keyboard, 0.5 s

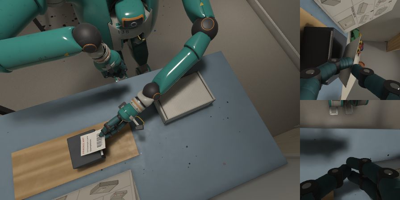R -100 574 319, 21 97 10, 89 -23 39, 0, tips 0 -7 145, 12 3 146, -12 3 146. L -143 610 89, -75 23 -62, -19 -97 -13, 13, tips 0 9 146, 12 -4 146, -12 -37 153. Base. Camera 742, 4 94 34, 100 -4 0

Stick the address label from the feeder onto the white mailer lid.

L> d8 r24 w4 z2 index 0 -3 -1
